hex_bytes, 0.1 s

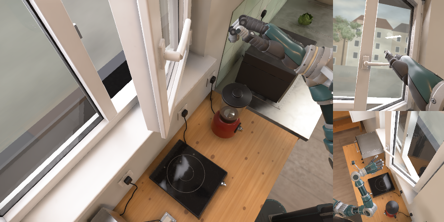R 130 356 352, -85 52 12, -33 -70 63, 0, tips 64 96 80, 23 80 105, 5 84 111, -13 78 106, -32 69 91. Camera 1248, -5 86 51, 100 5 0

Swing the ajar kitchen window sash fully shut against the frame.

7CF87282A7DA801711FFF800800800800800800800800800800800800800800800
